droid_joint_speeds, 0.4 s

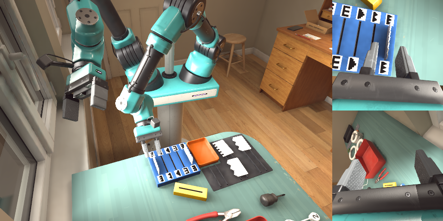R joints 4 7 114 60 -15 141, 590 -377 352, 88 -13 -46, -39 -76 -52, 94. L joints -48 64 97 82 -51 133, 526 -209 59, 77 7 -63, 9 -100 0, 34. Camera 1018 -279 676, -74 18 -64, 24 97 -1

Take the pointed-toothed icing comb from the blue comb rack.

[0.00, 0.00, 0.00, 0.00, 0.00, 0.00, 0.00, 0.05, 0.05, -0.05, -0.05, 0.02, -0.01, 0.76]
